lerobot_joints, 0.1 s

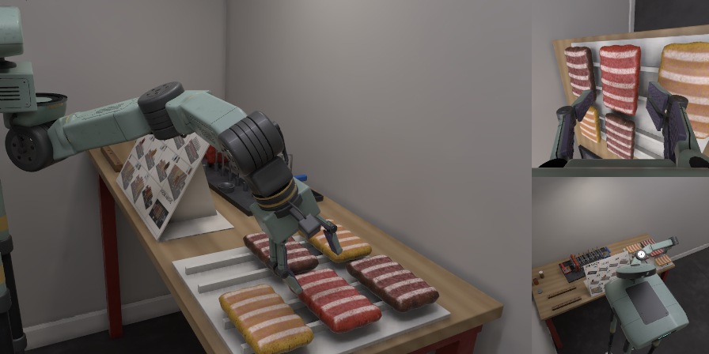R joints 41 110 103 53 96 94 -2, 602 -604 114, 50 2 -87, -87 -3 -50, 81. Torso joints 613. Base. Camera 218 -1184 505, 42 84 -34, 90 -43 5
{"j1.pos": 41.0, "j2.pos": 110.3, "j3.pos": 103.1, "j4.pos": 53.0, "j5.pos": 96.0, "j6.pos": 94.2, "j7.pos": -2.3, "grip.pos": 67, "t1.pos": 612.9, "forward.pos": 0.0, "left.pos": 0.0, "turn_left.pos": 0.0}

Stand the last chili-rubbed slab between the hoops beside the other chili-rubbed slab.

{"j1.pos": 40.3, "j2.pos": 109.9, "j3.pos": 103.2, "j4.pos": 54.1, "j5.pos": 96.1, "j6.pos": 93.6, "j7.pos": -3.0, "grip.pos": 67, "t1.pos": 612.9, "forward.pos": 0.0, "left.pos": 0.0, "turn_left.pos": 0.0}
